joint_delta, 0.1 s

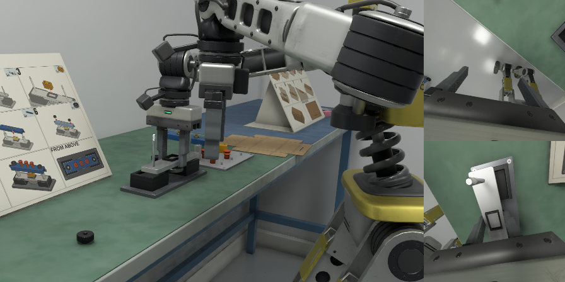R joints 75 14 -81 95 -104 96 11, 409 3 55, 0 0 -100, 92 -39 0, 40. L joints 89 79 -73 133 101 -102 55, 301 292 166, 0 0 -100, 0 -100 0, 110. Torso joints 405. Base. Camera 255 1020 331, 7 -97 -22, -100 -8 5

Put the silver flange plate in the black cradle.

R500514500488499495478460 L500501500501501500500500 B500500500
